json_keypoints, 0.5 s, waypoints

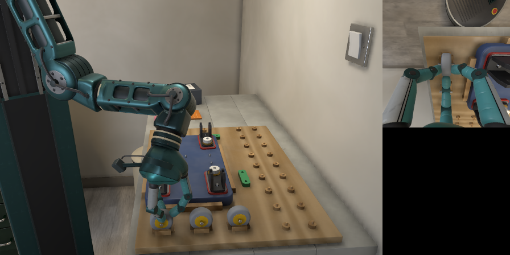R 406 161 868, 0 0 -100, -47 89 0, 17, tips 0 -17 151, 15 9 151, -13 7 150. Base. Camera 922 -138 1323, -75 54 -40, 59 81 -1
{"arm": {"points": [406.8, 160.7, 988.4, 414.9, 144.4, 868.4, 397.8, 176.9, 868.5], "thumb": [0.0, -17.5, 151.4], "index": [15.3, 8.8, 151.2], "middle": [-12.8, 7.4, 150.4]}, "base": [0.0, 0.0, 0.000]}

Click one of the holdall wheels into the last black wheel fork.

{"arm": {"points": [404.0, 161.6, 1020.8, 409.5, 152.3, 900.8, 397.5, 170.5, 900.8], "thumb": [0.0, 1.7, 141.3], "index": [-8.4, -5.0, 135.1], "middle": [6.6, -3.8, 136.8]}, "base": [-0.1, 0.0, 0.000]}
